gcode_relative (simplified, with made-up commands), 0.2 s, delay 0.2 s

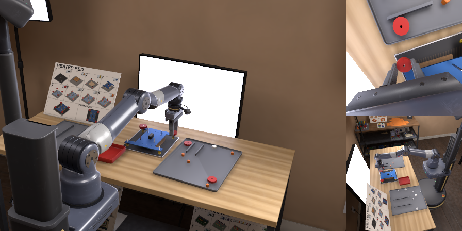R 745 -88 49, 0 1 -100, -100 5 0, 38. Base. Camera -966 -744 976, 85 33 -42, 37 -93 3

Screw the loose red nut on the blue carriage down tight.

G91 G1 X-0.1 Y0.0 Z1.1 A0.0 B-0.4 C-22.9 S27.8
